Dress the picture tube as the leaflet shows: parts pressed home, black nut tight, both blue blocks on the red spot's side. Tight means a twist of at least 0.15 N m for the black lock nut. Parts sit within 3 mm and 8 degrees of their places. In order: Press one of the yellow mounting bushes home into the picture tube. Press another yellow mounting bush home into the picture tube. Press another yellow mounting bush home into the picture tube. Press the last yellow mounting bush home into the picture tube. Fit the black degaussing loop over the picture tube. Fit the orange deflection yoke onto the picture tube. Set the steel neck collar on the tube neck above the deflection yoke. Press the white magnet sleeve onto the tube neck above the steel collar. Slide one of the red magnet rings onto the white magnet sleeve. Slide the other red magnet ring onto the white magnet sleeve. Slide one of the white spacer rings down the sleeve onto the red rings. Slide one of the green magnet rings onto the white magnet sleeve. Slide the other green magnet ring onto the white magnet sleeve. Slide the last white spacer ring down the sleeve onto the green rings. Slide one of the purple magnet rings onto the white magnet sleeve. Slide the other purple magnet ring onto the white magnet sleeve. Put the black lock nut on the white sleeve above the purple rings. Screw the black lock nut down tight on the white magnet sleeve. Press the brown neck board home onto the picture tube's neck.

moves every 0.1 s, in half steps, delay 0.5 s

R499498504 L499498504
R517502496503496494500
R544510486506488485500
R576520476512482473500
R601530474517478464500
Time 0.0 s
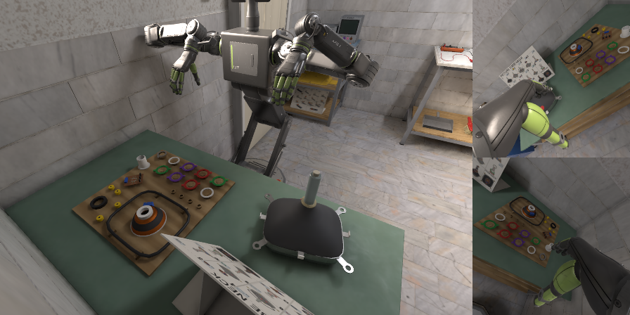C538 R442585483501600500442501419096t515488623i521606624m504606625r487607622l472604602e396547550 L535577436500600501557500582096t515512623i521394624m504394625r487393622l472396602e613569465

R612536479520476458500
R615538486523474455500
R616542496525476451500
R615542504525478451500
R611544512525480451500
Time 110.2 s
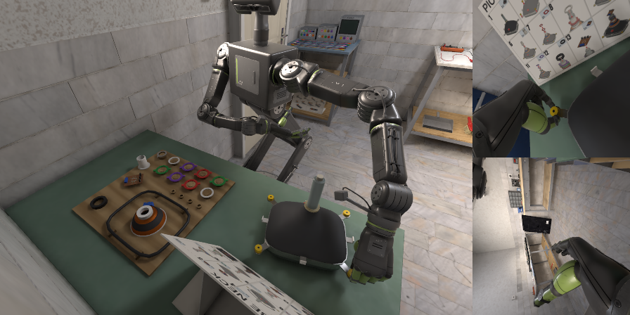C538 R561619466580466549559560445096t515488623i521606624m504606625r487607622l472604602e455632512 L569649316500600500545500589007t515470624i515439625m507456566r490459558l478459553e597573406

L498492502t500502500i500498500
L500490502t500504500i500496500
L502474500t500508500i500491500m500500502r500500502l500500501
L502460498m500500505r500502503l501501503
L503456496t500504500m499500506r500501506l500500503
L503460496m499500506l501502505
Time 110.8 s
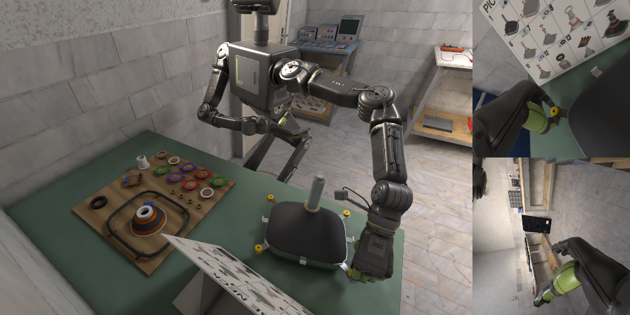C538 R561619466580466549559559445096t515488623i521606624m504606625r487607622l472604602e454632512 L569648316500600500545500590009t515471625i515437626m507456565r490459557l478459553e597573406

L502476500m500500504l501502503
L500490502r500500502l501501503
Lm500500502r500500502
hold
hold
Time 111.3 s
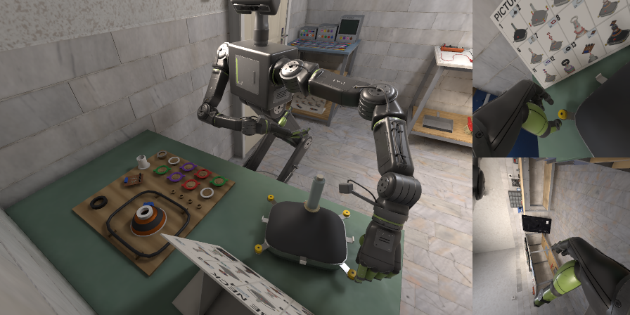C538 R561619466580466549559559445096t515488623i521606624m504606625r487607622l472604602e455632512 L570639315500600500544500590021t515478624i515428626m506457572r490460563l478460558e599571407

Lt500503501i500495501m500500504
Lt500513502i502484502m499497520
Lt500525501i505474500m498476542
Lt501528498i505476498m499445544
Lt501520496i506483496m501447527
Li504492498m502462507
Lm501483500
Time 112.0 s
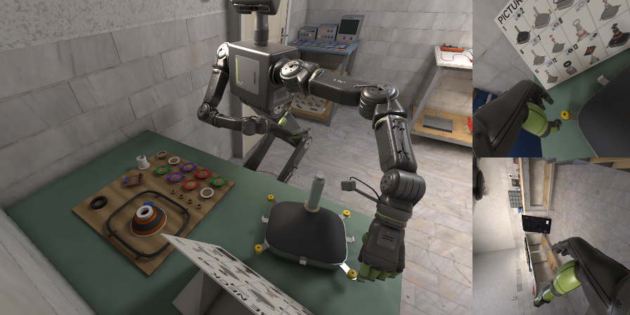C538 R561619466580466549559559445096t515488623i521606624m504606625r487607622l472604602e455632512 L570639315500600500544500590025t515481625i515424627m506457577r490460565l479461560e599571407

hold
L500494502t500494501i500503500m500504500
L496470499t500482502i500512501m500512500
L488440496498502500500i500512500m500512500
L458420494498506500500t499487500m500512500
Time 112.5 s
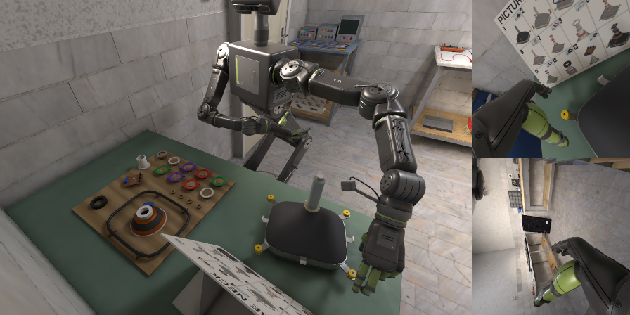C538 R561619466580466549559559445096t515488623i521606624m504606625r487607622l472604602e455632512 L570639315500600500545500590096t516511623i523396625m506398625r490460565l479461560e599571407

L426412494498508500500t499488500i501508499m500512500
L398430506498508502500t500487500i501512500m500512500
L382456518496506501500t500494500i500513500m500512500
L376478531496504501500t500497500i500511500m500506500
L375492543498504502500t500498500i500505500m500505500
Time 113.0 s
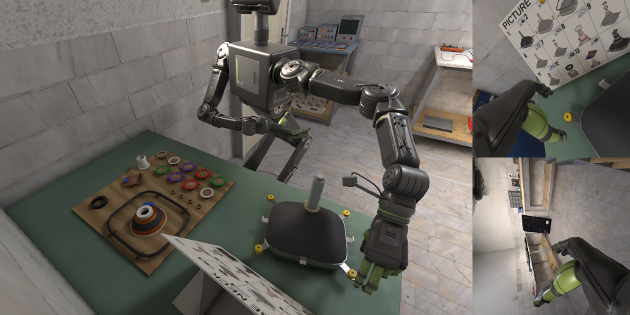C538 R561619466580466549559559445096t515488623i521606624m504606625r487607622l472604602e455632512 L569630314500600499546500589074t515496625i523408626m506406625r490460565l479461560e599571407

L378506551498504502500i500503500m500504500
L381514556495504503500t500501500i499500500m500501500
L384518560t500496499i500503500m500502499l500500499
L386522563498500502500t500499500i500501500m500501500l500501500e465510479
L388526565498500502500t500495500i500502500m500503500l500500499e458514480
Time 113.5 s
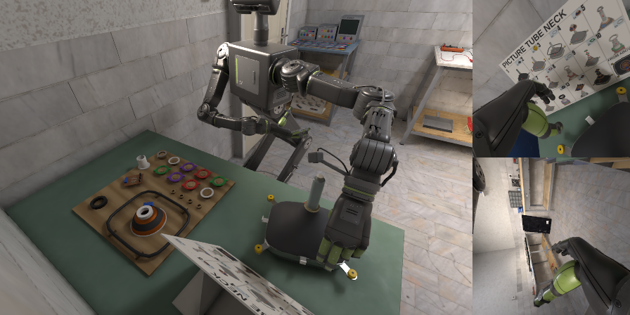C538 R560619466580466549559559445096t515488623i521606624m504606625r487607622l472604602e455632512 L535618319499600497551504586045t515484625i524424625m506423625r490460565l479461560e593573403

L390524565495502503500t500499500i500499500m501500500l500500501
L393530568
L393530572497500504500t500501500i500499500m500499500
L395532572495500503500t500501500
L397532572
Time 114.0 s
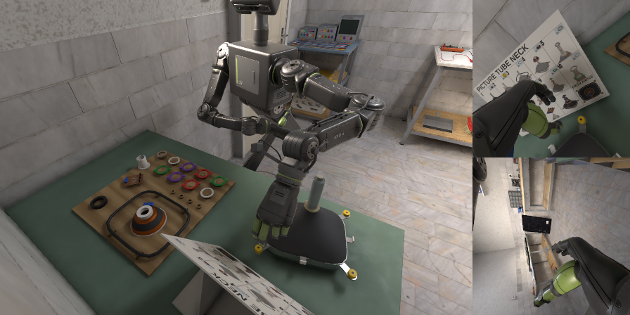C538 R561619466580466549559559445096t515488623i521606624m504606625r487607622l472604602e455632511 L506623333497600494553507585040t515481624i524426625m506426625r490460566l479461559e583577398

L399532575498500502500
L398530577495500503500e414532496
L398530577e409530501
L398532577496500501500e404532509
L401532575495500503500e405536517
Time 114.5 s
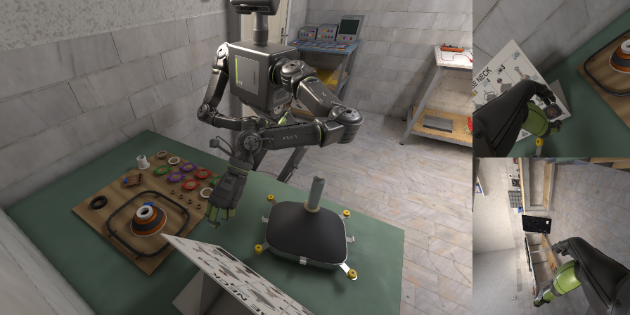C538 R560619466580466549559559445096t515488623i521606624m504606625r487607622l472604602e455632511 L476632352494599491553511584040t515480624i524425625m506426625r490460566l478461560e565586393

L405528573495502503500e406532523
L421526562e420526525
L439520544498500502500e440518522
L468510524498500502500
hold
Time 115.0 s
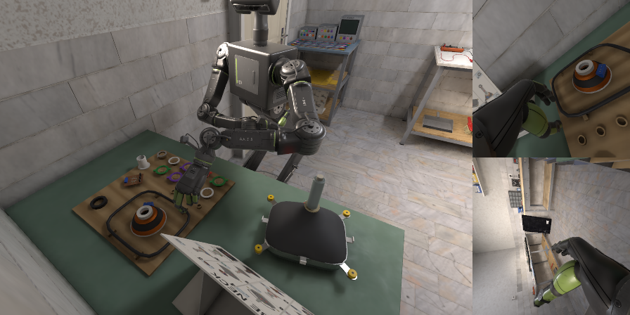C538 R560619466580466549559559445096t515488623i521606624m504606625r487607622l472604602e455632511 L448642372492599488553515584040t515481624i524425625m506426625r490460566l478461560e539595395

hold
L502498500
L500498502t500497500i500503500m500503500
L497504506t500495500i500504500m500504500
L497512510i500505500m500504500
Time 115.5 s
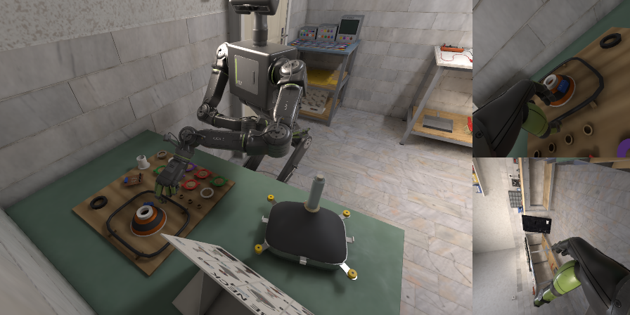C538 R560619466580466549559559445096t515488623i521606624m504606625r487607622l472604602e455632511 L432647384491598485553517583040t515481624i524425625m506426625r490460566l478461560e526599400

L499516510t500496500i500504500m500504500
L499518508t500496500i500504500m500504500
L499518504t500496500i500504500m500504500
L499518504i500501500m500501500l501500499
L499518504t500499500i500502500m500502500l501500500
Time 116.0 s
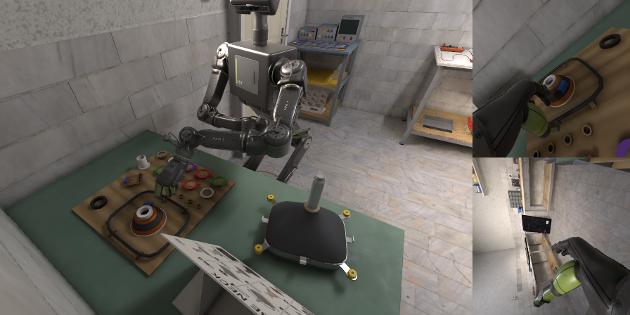C538 R560619466580466549559559445096t515488623i521606624m504606625r487607622l472604602e455632511 L431649385491598485553517583032t515476624i524429625m506429625r490460566l478461560e525600400

L499518504t500498500
L500510502t500499500i500501500m500501500
hold
Lt500501500
hold
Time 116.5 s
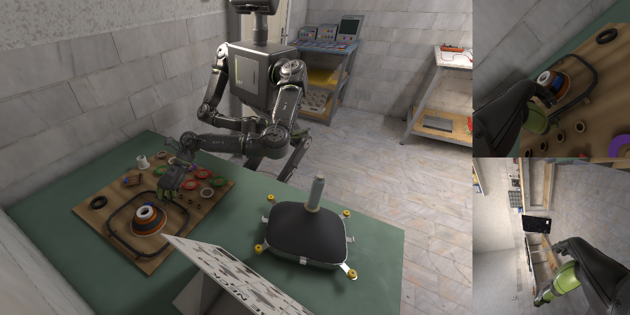C538 R560619466580466549559559445096t515488623i521606624m504606625r487607622l472604602e455632511 L431655386491599486553517583023t515472624i524434625m506434625r490460566l479461560e525603401

Lt500497500i500503500m500503500
Lt500496500i500504500m500504500
Lt500496500i500505500m500504500
Lt500496500i500505500m500504500
Lt500496500i500505500m500504500
Lt500496500i500505500m500505500
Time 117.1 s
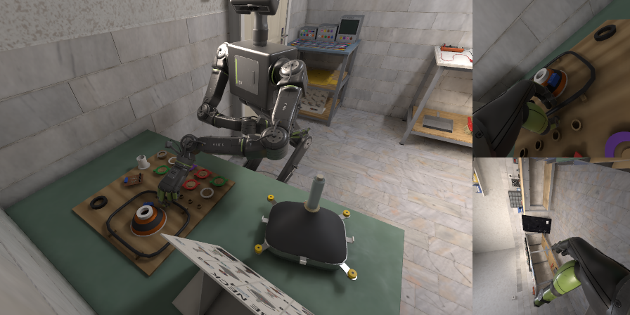C538 R560619466580466549559559445096t515488623i521606624m504606625r487607622l472604602e455632511 L431656386491599486553517583019t515470624i524436625m506436625r490460566l479461560e525604402

Lt500496500i500505500m500505500
Lt500496500i500505500m500505500
Lt499500500i500501500m501500500
Lt500496499i499503499m500501499l500500499
Lt501491497i499504498m500503498r500499498l500500498
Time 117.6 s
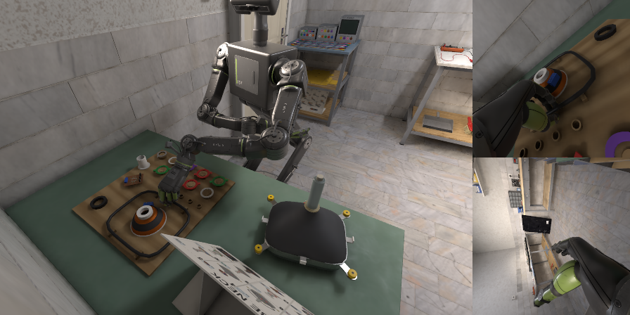C538 R560619466580466549559559445096t515488623i521606624m504606625r487607622l472604602e455632511 L431656386491599485553517583006t515464624i524444626m506443625r490460566l479461560e525604402

Lt501488495i499506497m499505497r500500497l500500497
Lt501489496r500500497l501500497
Lt501489497i498506498m500505498r500500497
Lt501490497r500500497l501499498
Lr500500497l500500498
Lr500500497l500500498
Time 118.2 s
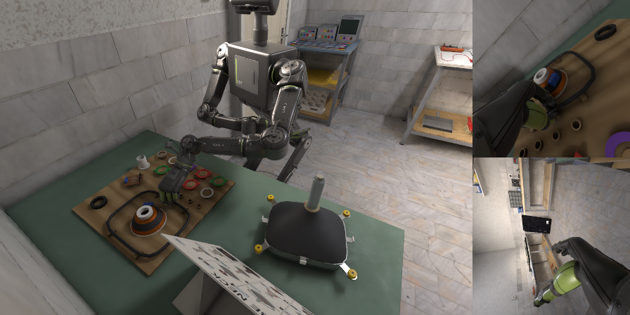C538 R560619466580466549559559445096t515488623i521606624m504606625r487607622l472604602e455632511 L431657386491599486553517583002t515462624i524446625m506445625r490460564l479461558e525604402

Li499506498m499505498l500500498
hold
Lr500499498l500499498
L502496502
hold
L502496502r499499499l500499499
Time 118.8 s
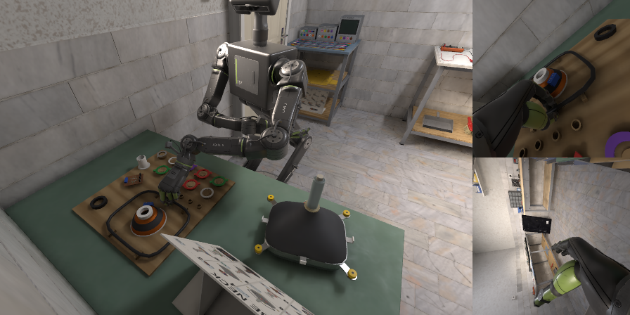C538 R560619466580466549559559445096t515488623i521606624m504606625r487607622l472604602e455632511 L431657386491598485553517583001t515462624i523446625m506446625r490460558l479460553e525604402

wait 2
L500466502r500498499
L498434498e500470488
L493416489e494458485
L488414484
L483414477496500501500
L480416471491500505500
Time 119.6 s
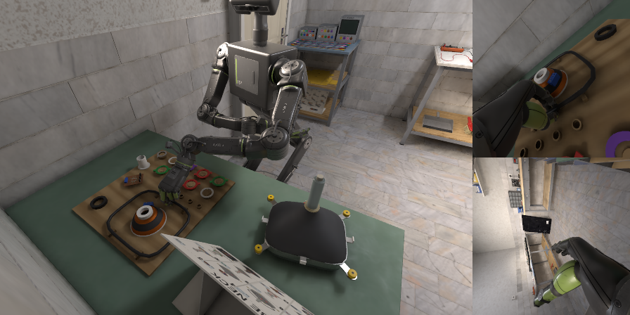C538 R560619466580466549559559445096t515488623i521606624m504606625r487607622l472604602e455632511 L431654386491599486553517583001t515462624i523446625m506446625r490458556l478459551e525603401

L477422464487500508500
L472426458484500510500
L466434453484500510500e482472501
L465440447484500510500e479472503
L464446442484500510500e473476506
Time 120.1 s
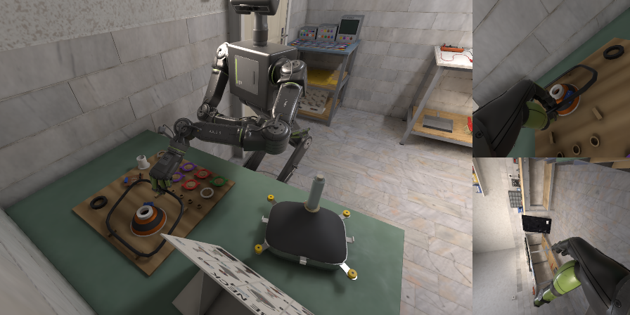C538 R560619466580466549559559445096t515488623i521606624m504606625r487607622l472604602e455632511 L427632379489598483553521582000t515460623i523446625m506447625r490457556l478459551e523593398

L460450442484500510500t500494498i499506498e472478510
L460450440484500510500
L460446442484500510500
L463442446487500508500t501493498
L472434456491500509500
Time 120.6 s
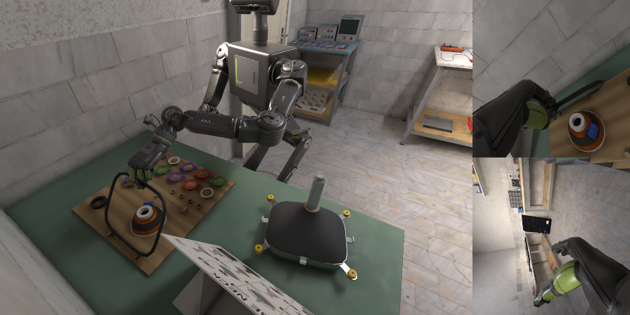C538 R560619466580466549559559445096t515488623i521606624m504606625r487607622l472604602e455632511 L419616366481594471551535579000t516458623i523447625m506448624r490457556l478459551e517586399

L495424481495498505500m500502499
L523420511500496500500
L552424532502494498500e542470474
L573436541505492497500
L587448541507490495500
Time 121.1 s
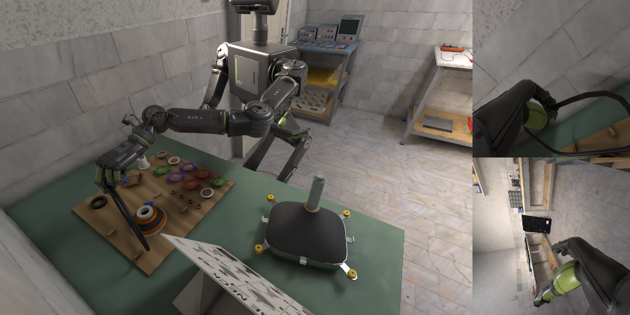C538 R560619466580466549559559445096t515488623i521606624m504606625r487607622l472604602e455632511 L408603349475588460548548574000t515458623i523449625m506449624r490457556l478459551e507578404

L594454535509490495500
L598460524509492495500m500503499
L603464516509494495500e576486476
L604472507509494493500e579486481
L607476499509494493500e581488485
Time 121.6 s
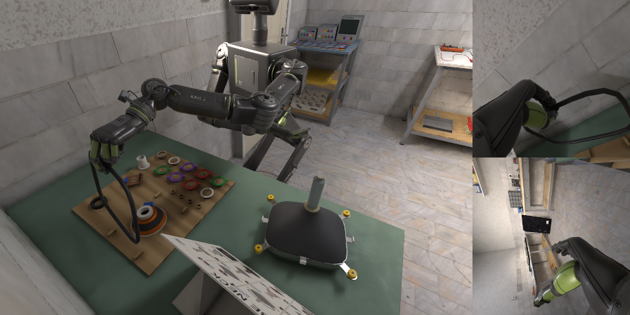C538 R561619466580466549559559445096t515488623i521606624m504606625r487607622l472604602e455632511 L419584354477589460544547577000t515457623i523449625m506449624r490457556l478459551e518572398

L606484491509494495500
L607484485509494495500
L606492481509496495500
L604492476509496495500
L601496472509496495500
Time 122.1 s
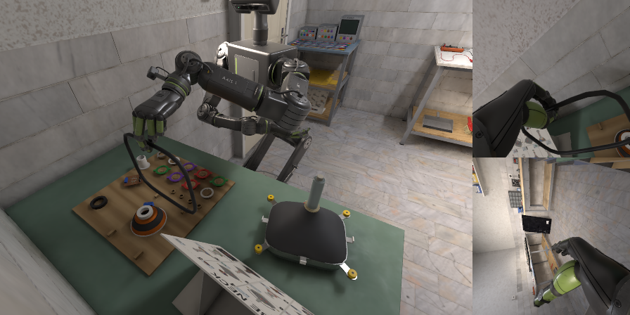C538 R560619466580466549559560445096t515488623i521606624m504606625r487607622l472604602e455632511 L450574357484592466540538583000t515458623i523449625m506449624r490457556l478459551e538569391

L601498470506496497500
L601500468506496497500
L600500468506498497500
L598502467506496497500
L596504467506496497500
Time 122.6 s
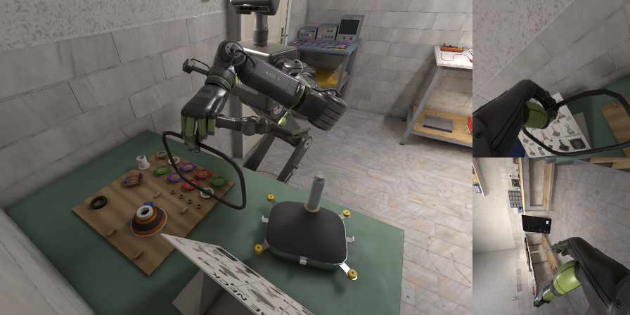C538 R561619466580466549559560445096t515488623i521606624m504606625r487607622l472604602e455632511 L476572351488595472537531587000t515458623i523449625m506449624r490457556l478459551e561569391

L589504470506496499500
L582504475504496499500
L574504478502496498500
L565504481502496498500
L559504486504496499500
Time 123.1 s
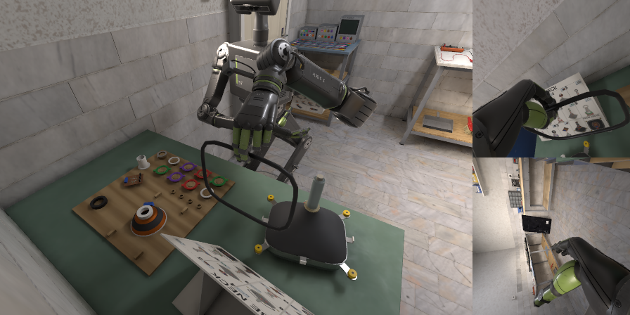C538 R561619466580466549559559445096t515488623i521606624m504606625r487607622l472604602e455632511 L504574341491597477535524590000t515458623i523449625m506449624r490457556l478459551e582570397

L554504487504496499500
L548504491502496498500
L544504492500496498500
L537506495502496500500
L533508497502496500500
